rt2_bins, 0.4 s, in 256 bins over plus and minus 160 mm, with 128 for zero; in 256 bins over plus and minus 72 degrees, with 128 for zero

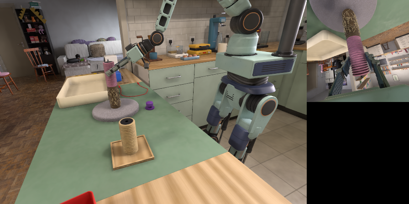R 680 -112 229, 85 -14 -51, 16 99 -1, 54. Base. Camera 627 731 409, -17 -90 -41, -98 21 -5

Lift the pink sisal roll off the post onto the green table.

0 128 128 169 128 128 128 181 128 128 128
